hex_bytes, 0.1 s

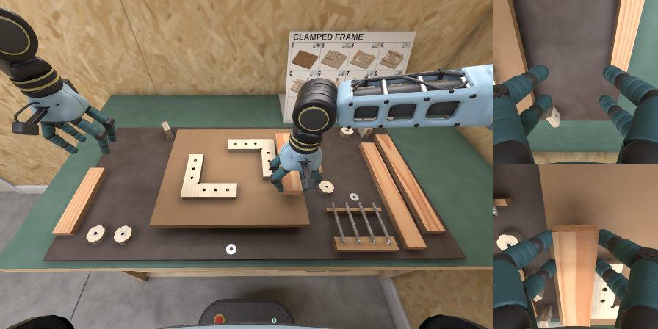R 110 423 277, 0 100 0, -100 0 -1, 38, tips 19 -27 130, 19 27 131, -19 27 131, -19 -27 131. L -346 330 318, 0 100 0, -100 0 0, 54, tips 19 35 131, 19 -35 131, -19 -35 131, -19 35 131. Base. Head 0 52. Camera 528, 0 79 61, 100 0 0

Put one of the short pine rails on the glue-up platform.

80180582480380480ECA580080080080080080080080080080080080080080080080080080081E800800800800800800800800800800800800800800800800800
